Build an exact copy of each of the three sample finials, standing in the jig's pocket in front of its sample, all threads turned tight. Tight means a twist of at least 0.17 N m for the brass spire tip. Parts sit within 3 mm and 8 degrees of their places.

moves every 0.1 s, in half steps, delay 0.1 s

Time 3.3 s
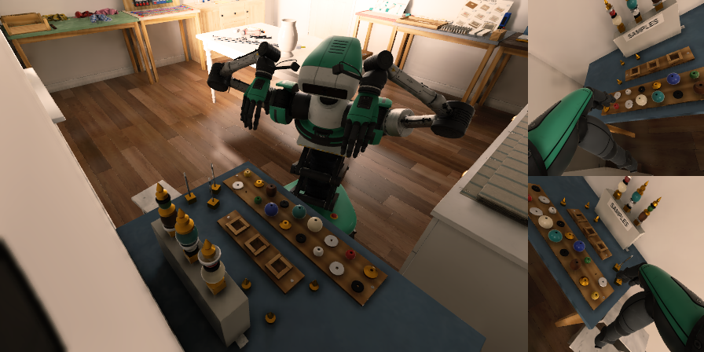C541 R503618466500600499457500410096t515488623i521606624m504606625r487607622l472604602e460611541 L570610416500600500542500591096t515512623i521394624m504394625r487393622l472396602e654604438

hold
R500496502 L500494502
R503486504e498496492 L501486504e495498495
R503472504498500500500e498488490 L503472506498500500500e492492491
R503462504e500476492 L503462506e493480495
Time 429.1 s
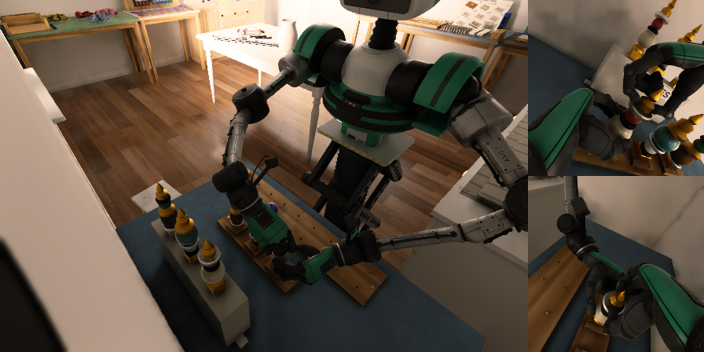C541 R516642351522596514563497423013t518526606i517566608m507543574r490540566l479539560e497594444 L518657349418534547550500587039t516484625i524430626m507430625r490457556l478458551e637595338

Rt500502500i501495500
R500500502500508500500t499499500i500499500e490496512
R500500502500524500500t500503499i501497498m499500499l500500499
R498500502500544500500t500508497i501492496m500500497r500500497l500500497
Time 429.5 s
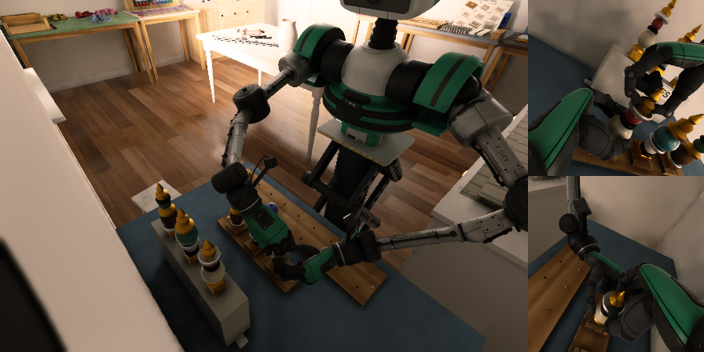C541 R516642351523596513558497419012t517526606i518563608m507543574r490540566l479539560e496594446 L518657349418534547550500587039t516484625i524430626m507430625r490457556l478458551e637595338

R499502504500566500500t501512495i502489494
R499500506500580500500t501508497i501492496m500500497
R501500506500586500500t501505498i501494497m500500497r500500497l501501497e466506564
R503500506500586500500t501506498i501492497m500500497e482514546
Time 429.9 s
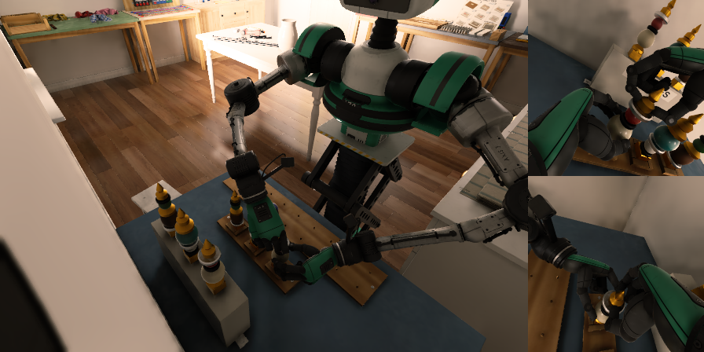C541 R515642351526597501512498401009t517529606i518563607m506543570r491540562l479539556e487594458 L518656349418534547550500587039t515484625i524430626m507430625r490457556l478458551e637595338

R503502504500586500500t502507497i502491496m500500497r500500497
R503502504500592500500t502508496i502489495m500500497r499500497l500500498
R503502504500600500500t502509495i502488494m500500497l500500498
R502502502500610500500m500500497r500501497l500500498
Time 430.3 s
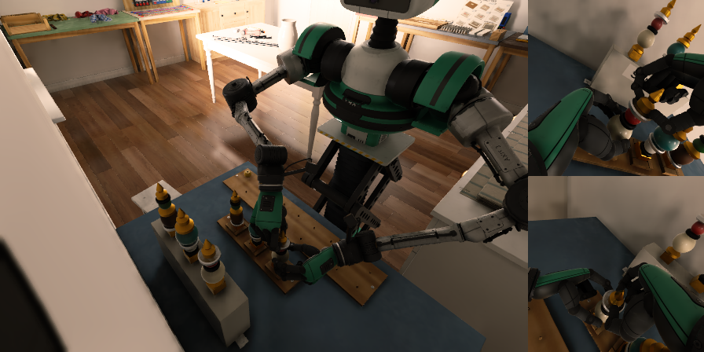C541 R515643352521597485451497413009t517529606i518564607m506543566r490540559l479540553e488598461 L518656349418534547550500587039t515484625i524430626m507430625r490457556l478458551e637595338

R502502500502618500500r500501498l500501498e550528433
R502500500502612502500t501505498i501493497r500500499l500500499
R502500500502586502500t500501500i500499500m500500501r500499501l500500501
R500500502502554502500t500499500i500501500
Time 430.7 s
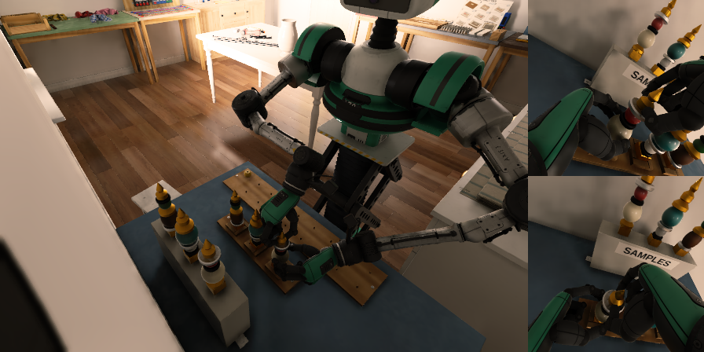C541 R515642351506596474406497467009t516529606i518564608m506543564r490540557l479540552e498603449 L518657349418534547550500587039t516483625i524430626m507430625r490457556l478458551e637595338

R500498502502526502500t501498500i500501500
R498498502502504502500t501497501i500502500
R498498500502480502500t500497501
R498500500500452500500t499493500i499506499m500500503r500500502l500500502e464488536
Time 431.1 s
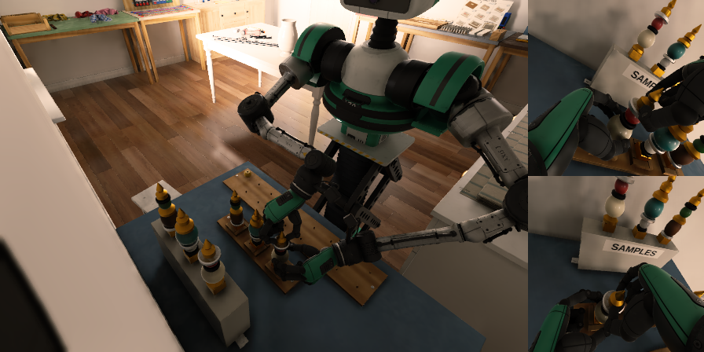C541 R515642351504596474404497472013t517527607i517566608m506543565r490540558l479540553e499604448 L518657349418534547550500587039t516483625i524430626m507430625r490457556l478458551e637595338

R498500500500416500500t499495499m500500506r500500503l500499504 Lt501468491i500513496m499517493
R498500500500392498500t500496500m500500506r500499503
R498498500500386498500t500498500i500501500m500500505r500500502l501499504e451472562
R500498498500390498500t501500500m500500503r500500502
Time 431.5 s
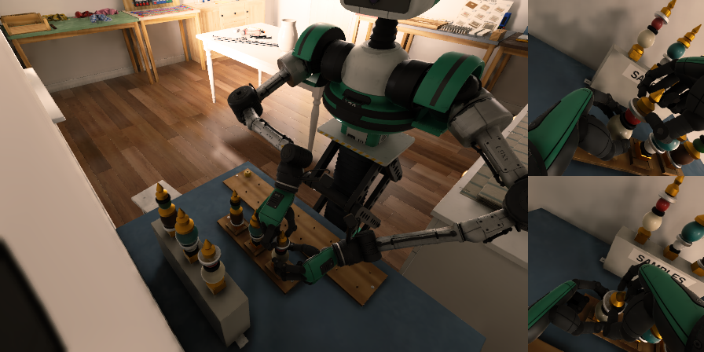C541 R516643352519597483441498419021t516521606i517572607m506543572r490539562l478539557e489600459 L518657349418534547550500587038t515484625i525431625m506430625r490457556l478458551e637595338

R499496496498398498500t500501500r500500502
R499498494498408498500r500500502l500500501e491474496
R497496494498414498500m500500501r500500502l500500501
R497496494498412498500
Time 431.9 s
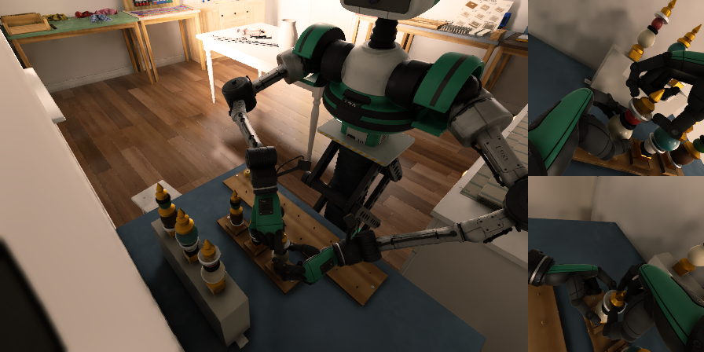C541 R516643351525597499503498400020t517522606i517571607m506543574r491539564l479539559e487594459 L518657349418534547550500587038t515484625i525431625m506430625r490457556l478458551e637595338

R499496494498410498500r500501501
R503498495498416498500r500501501e544494430
R506498497500434498500
R502498500500454498500
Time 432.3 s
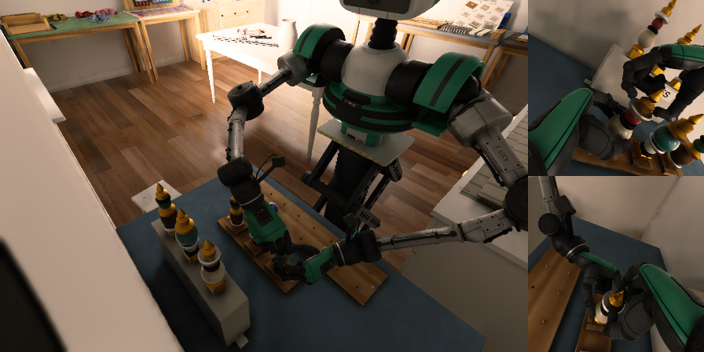C541 R516642351523596512555497417020t517522606i517571607m506543574r491540565l479539560e495594447 L518656349418534547550500587038t515484625i525431625m506430625r490457556l478458551e637595338

R502500502500476500500
hold
R500498500
hold
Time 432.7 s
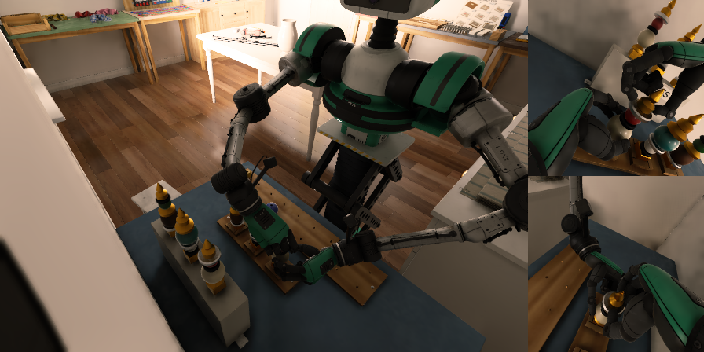C541 R516642351522596515564497423020t517522606i517571607m506543574r491540566l479539560e497593443 L518657349418534547550500587038t515484625i526431625m506430625r490457556l478458551e637595338

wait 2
R500502500t500504500i500496500
Rt501505500
Ri501495500
Ri500495500
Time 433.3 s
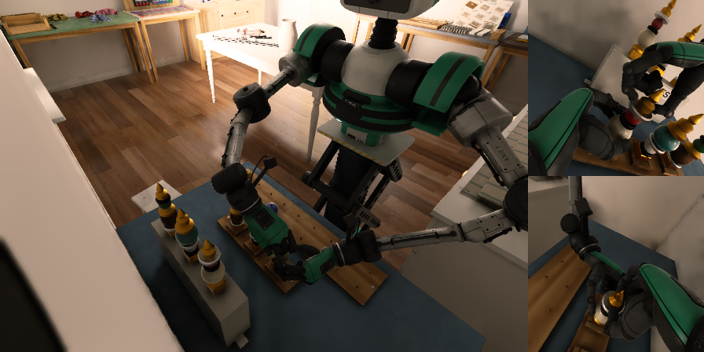C541 R516642351522596515564497423015t517526606i517568607m506543574r491540566l479539560e497593443 L518657349418534547550500587038t515484625i526431625m506430625r490457556l478458551e637595338

R500500502500502500500t500497500i501495500 Lt503468492i497512497
Ri500495500
Ri500495500
R500500500500502500500t500506498i501495497m500500499r499500499l500500499
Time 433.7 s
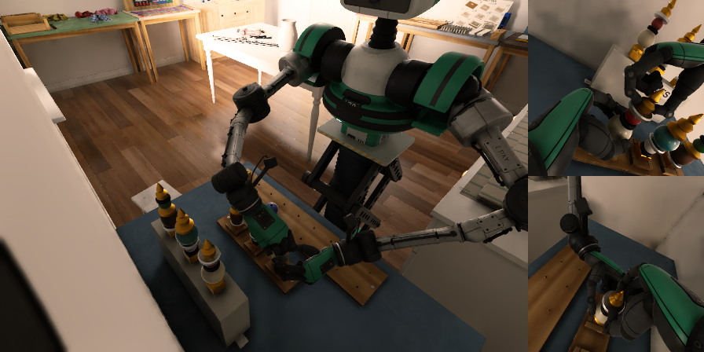C541 R516642351522596514563497422014t517524606i518563608m506543574r491540566l479539560e497593444 L518656349418534547550500587038t515484625i524430625m506430625r490457556l478458551e637595338

R500500500500514500500t501514496i502490494m500500497r500500497l500500497
R500500502500530500500t502519493i503486491l501500497
R497500505500556500500i503485491m500500497r500500497e455500560
R497502505500580500500t503518493i504482490m500500497r500500497l501501497
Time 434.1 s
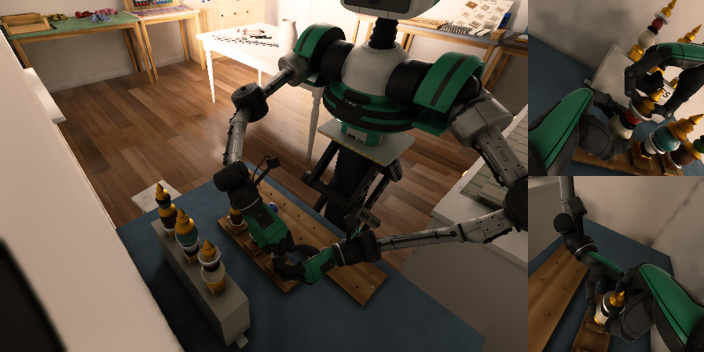C541 R516642351524596511552497414010t517528606i518563608m507543572r490540563l479539557e492594450 L518657349418534547550500587039t516484625i524430625m506430625r490457556l478458551e637595338

R499502506500590500500t502518492m500500497
R503502506500588500500t501515493i503484491r500500498l500500498e476506554
R503502504498570500500t501506497i502493497m500500501r500500501l500499501
R500502502498552500500t501499500i500500499l500500502
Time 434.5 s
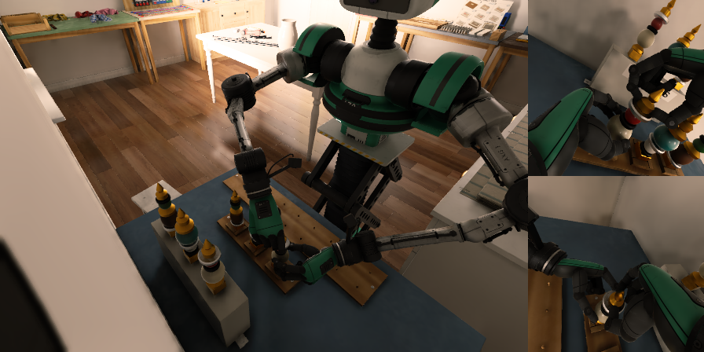C541 R516642351526597496495497400010t516528607i518563608m507543568r491540560l479540554e486594461 L518656349418534547550500587039t515484625i524430625m506430625r490457556l478458551e637595338

R500502500500528500500t501498500i500501500l500500502
Rt501497501i499502500
Rt501496501i500502500
R500500500t500494502i499505500m500500501
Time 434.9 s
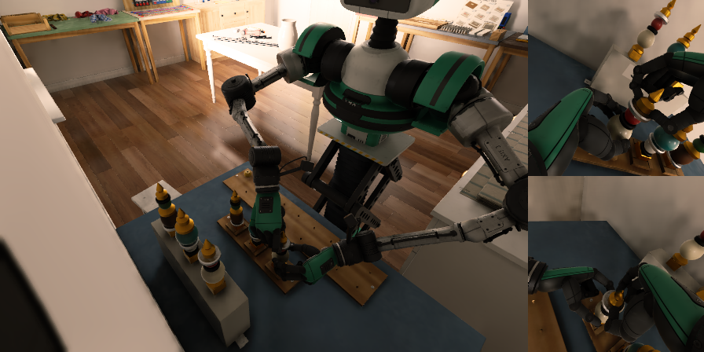C541 R515642351525596491478497402012t517527607i517565608m507543570r491540562l479539556e486594461 L518656349418534547550500587039t515484625i524430625m506430625r490457556l478458551e637595338

Rt500493500i499506500m500500502r500500502l500500502
R500500502500502500500t499493500m500500503
Rm500500503r500500502
R500500500t500500499r500500502l500500502
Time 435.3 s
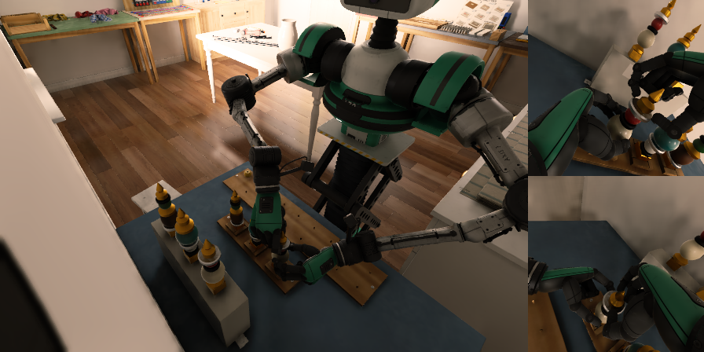C541 R516643351525596491478497403023t517519607i517571608m507543572r491540564l479539558e486594462 L518657349418534547550500587039t516484625i524430625m506430625r490457556l478458551e637595338

Rt500503500
Rt501505500i501495500r500500502
R500496500
Rt500504500i500497500
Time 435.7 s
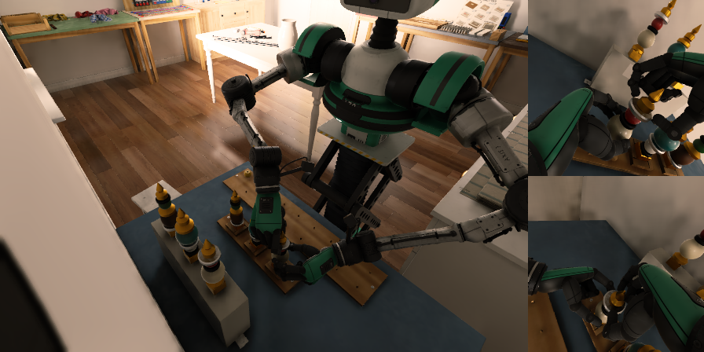C541 R515642351525596491477497403020t517521607i517570608m507543574r491540566l478539560e486594461 L518657349418534547550500587039t516484625i524430625m506430625r490457556l478458551e637595338

Rt500504499i500496498r500500499l500500499
Rt500504499i501496498m500500498r499501498l500500498
Rt500499500i500499500m500500501r499500500l501500500
Rt500503500i500496501r500500501
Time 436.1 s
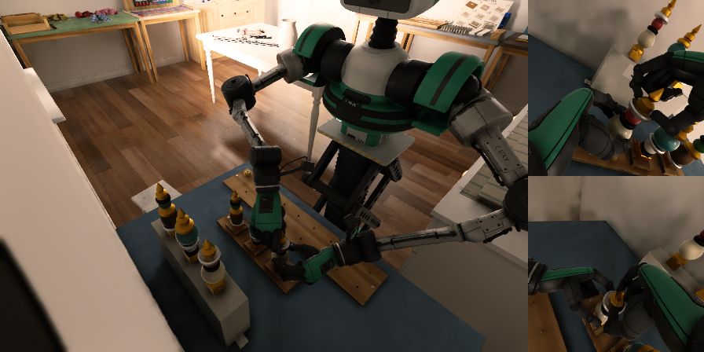C541 R515642351525596491477497403013t517525606i518565607m507543574r490540565l479539559e486594461 L518657349418534547550500587039t516484625i524430625m506430625r490457556l478458551e637595338

Rt500503499i500497499m500500501r500500501
Rt501511496i502490495m500500497r500501498l500500498
Rt502516493i503485491r500500497
R500498500t502517493i503484492m500500497r500500497l501500497 Lt502468491m499516494
Rt502518492i503483491m500500497r500500497l501501497
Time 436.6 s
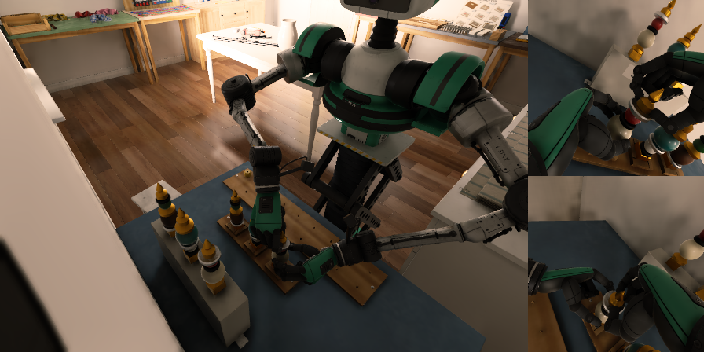C541 R515642351525596491477497403010t517528606i518563607m507543571r490540564l479539557e486594461 L518657349418534547550500587039t516484625i524430625m506430625r490457556l478458551e637595338

Rm500500497r500500497
Ri502482490m500500497r500500497l500500498
Rm500500497r500500497l500500498
hold
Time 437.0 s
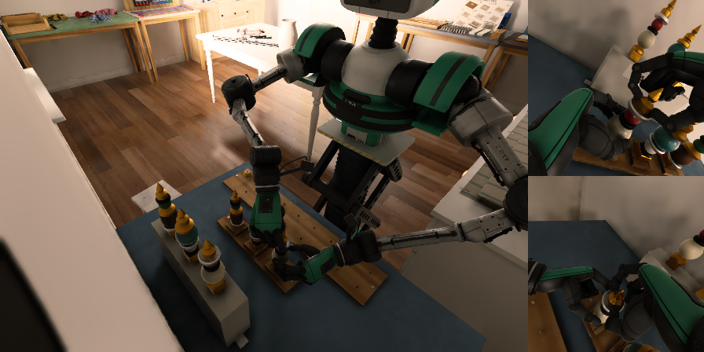C541 R515642351525596491477497403009t516529606i524563608m507543568r490540560l479540555e486594461 L518656349418534546549500587038t516483625i524430625m505430625r490457556l478458551e637595338

Rt505513494i498485491m500500497r500501497l500501498
Rt505513493m500500497l500501498
Rt504510495i500487493m500500498l500500499
Rt499503498i501496498m500500501r500499501l500499501
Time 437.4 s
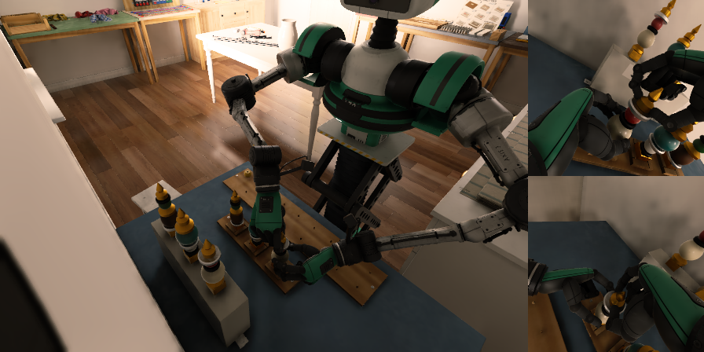C541 R515642351525596491478497403009t517529607i518564608m507543564r490541557l478541552e486594461 L518656349418534547550500587038t516483624i524430625m505430625r490457556l478458551e636595338

Rt498500499i503500500m500500502
Rt497499499i501501500m500500502
Rt498498500i501502500
Rt499497500i501503500 Lt501469492i498514497
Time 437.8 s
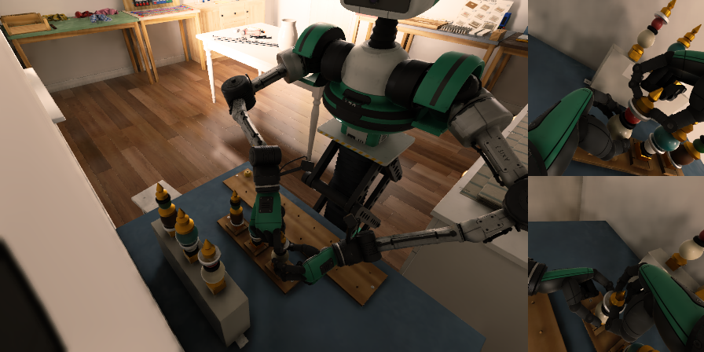C541 R515642351525596491477497403011t515528607i520565609m507543566r490540558l478540553e486594461 L518656349418534547550500587038t516483624i524430625m505430625r490457556l478458551e637595338

R500498500t499493500i500507500m500500502r500500502l501500501
Rt501494500i498506499m500500505r500500503l501500504
Rt501497500m500500506r500500503
Rt502500500i497501500m500500505l500499504
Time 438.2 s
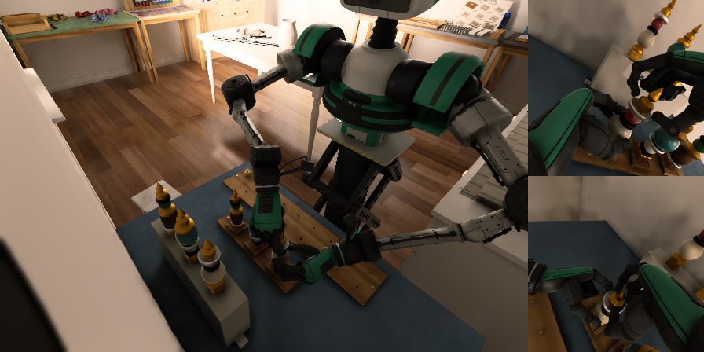C541 R515642351525596491477497403021t515522607i520572608m507543569r490540561l479540555e486594461 L518656349418534547550500587038t515483625i524430626m505430625r490457556l478458551e637595338

Ri498500500r500500502
R500496500m500501502r500500502l500500502
Rr500500502
Rr500500502l500500501
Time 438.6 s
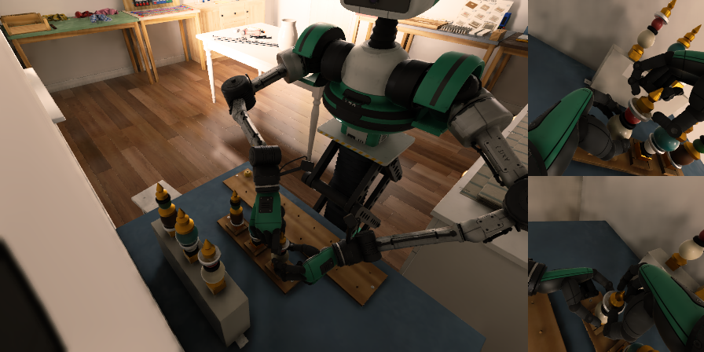C541 R515642351525596491477497403020t516522607i517572608m507543574r490540563l479539559e486594461 L518656349418534547550500587038t515483625i524430626m505430625r490457556l478458551e637595338

R502498502r500500502
hold
Lt500468491i499514496
hold
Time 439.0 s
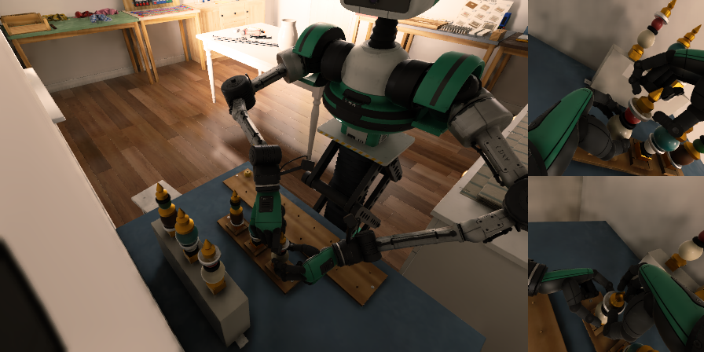C541 R515641351525596491477497403021t516522607i517572608m507544574r490540565l478539559e486594461 L518656349418534547550500587038t515483625i524430626m505430625r490457556l478458551e637595338

hold
hold
R498502500t501503500i500497500
R498504498t501505500i500495500
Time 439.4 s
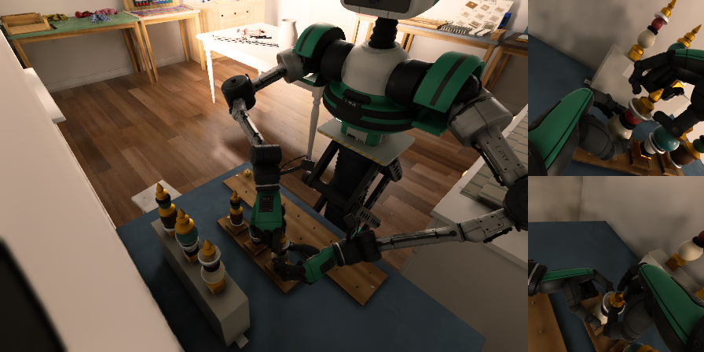C541 R515642351525596491477497403020t517523607i517571608m507544574r490540565l478539559e486594461 L518656349418534547550500587038t515483625i524430625m505430625r490457556l478458551e637595338

R498504498500502500500i500495500
Ri500495500
Rt500499500i501495500
Rt500496500i501495500
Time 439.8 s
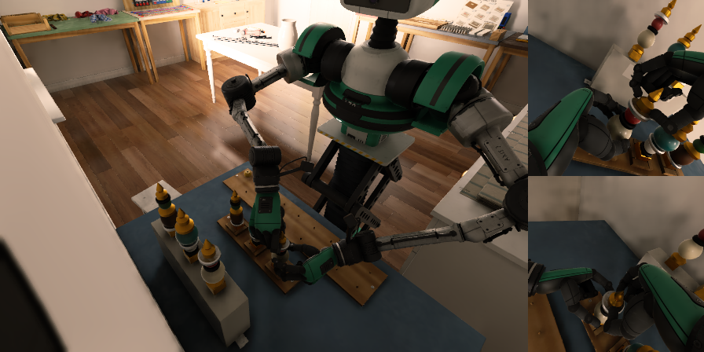C541 R515642351525596491477497403013t517526607i517565608m507544574r490540565l478539559e486594461 L518656349418534547550500587038t515483625i524430626m505430625r490457556l478458551e637595338

Ri501495500
Rt500503499i500497499
Rt500512496i501492495m500500498r500501498l500501498
Rt501518493i502487491m500500497r500500497l501500497
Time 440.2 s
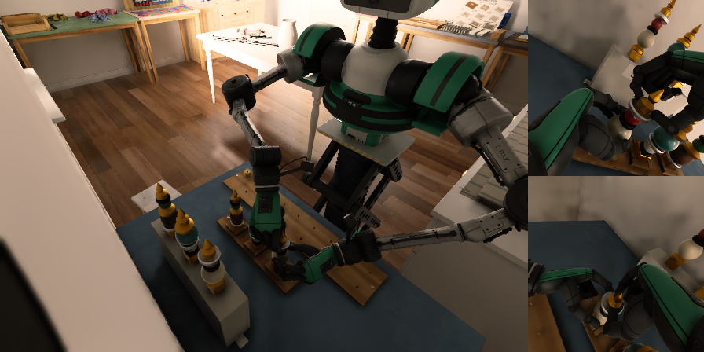C541 R515642351525596491477497403011t517526606i518562608m507544574r490540565l478539559e486594461 L518656349418534547550500587038t515483624i525430625m505430625r490457556l478458551e637595338

Rt502518493i504485491m500500497l501501497
Rt502519492i504482490m500500497r500500497l501501498
Rm500500497r500500497l501500498
Rm500500497l500500498 L500500500500500500500
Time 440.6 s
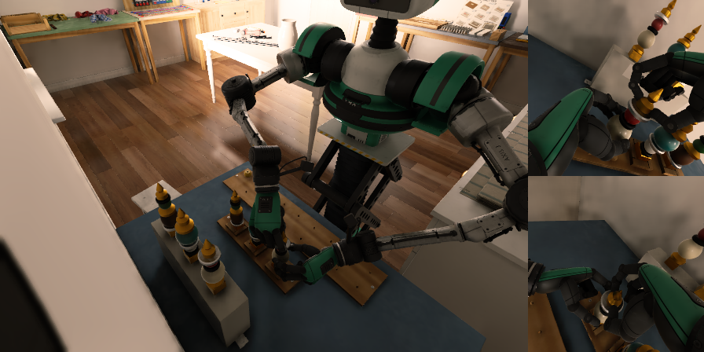C541 R515642351525596491477497403010t516528607i520563608m507544570r491540561l479540556e486594461 L518656349418534547549500587038t515483624i525430625m505430625r490457556l478458551e637595338

Rm500500497r500500497l500500498 L500500500
hold
Ri504481488m500500497r499501497l500501498
R498502500500508500500
R498502500500518500500t504518490m500500497l500501498
